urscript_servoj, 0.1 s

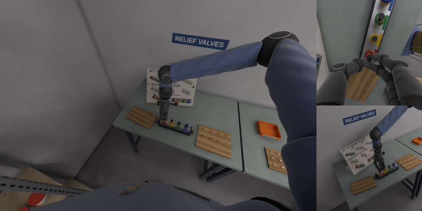R joints 92 18 -111 111 -70 -6 3, 627 23 110, 1 0 -100, -100 2 -1, 5, tips 0 -15 176, 15 15 178, -15 9 177. Torso joints 859. Base. Camera 135 5 820, 63 8 -77, 12 -99 0
servoj([1.6031, 0.3132, -1.9408, 1.9325, -1.2232, -0.1063, 0.0498])
rq_move(246)
set_thumb([0.000, -0.015, 0.176])
set_index([0.015, 0.015, 0.178])
set_middle([-0.015, 0.009, 0.177])
set_torso([0.859])
set_base([0.000, 0.000, 0.0000])

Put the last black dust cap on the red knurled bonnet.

servoj([1.5995, 0.3133, -1.9427, 1.9303, -1.2212, -0.1096, 0.0474])
rq_move(253)
set_thumb([0.000, -0.013, 0.176])
set_index([0.015, 0.012, 0.177])
set_middle([-0.015, 0.010, 0.177])
set_base([0.000, 0.000, 0.0004])
